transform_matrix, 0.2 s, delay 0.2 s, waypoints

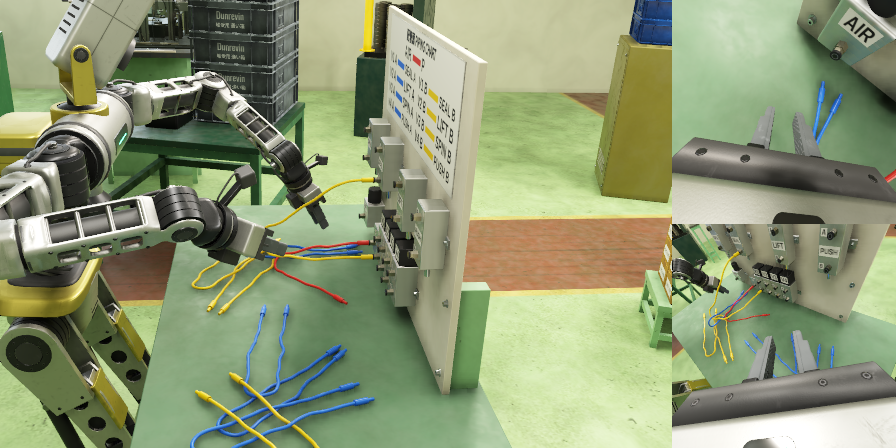R 392 -322 287, 59 62 -51, 72 -69 0, 26. L 522 304 61, 43 19 -88, 41 -91 0, 26. Base. Camera 383 -1331 758, 10 91 -39, 99 -9 3
right matrix: 0.356 0.723 0.592 0.392 0.372 -0.691 0.620 -0.322 0.857 0.000 -0.515 0.287; gripper: 0.026
left matrix: 0.807 0.408 0.427 0.522 0.359 -0.913 0.193 0.304 0.468 -0.002 -0.883 0.061; gripper: 0.026
base: 0.000 0.000 0.000

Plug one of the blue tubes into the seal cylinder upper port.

right matrix: 0.356 0.723 0.592 0.392 0.372 -0.691 0.620 -0.322 0.857 -0.001 -0.515 0.286
left matrix: 0.807 0.408 0.427 0.539 0.359 -0.913 0.193 0.272 0.469 -0.002 -0.883 0.071
